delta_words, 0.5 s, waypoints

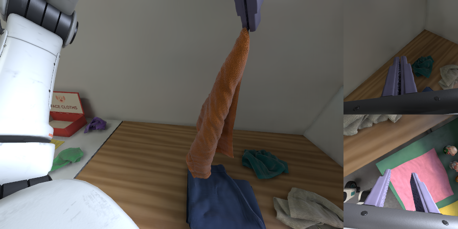R 555 394 -62, 3 100 8, 71 4 -70, 43. L 170 -36 311, 61 57 55, 67 0 -74, 2. Base. Head 38 32. Camera 1386, 0 53 85, 100 0 0

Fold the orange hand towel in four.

R right 0 L right 0 tipaway 0 close 2 B500500490
